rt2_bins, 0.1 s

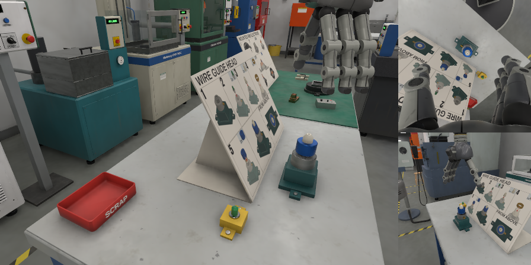R 256 -348 1122, 0 0 -100, 29 96 0, 152, tips 0 -92 176, 30 90 178, 0 90 178, -30 90 178. Base. Camera 671 31 1236, -33 -83 -46, -93 37 0

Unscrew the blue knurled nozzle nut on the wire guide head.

0 127 128 126 128 128 92 2 128 132 128 128 124 128 128 124 128 128 124 128 128 128 128
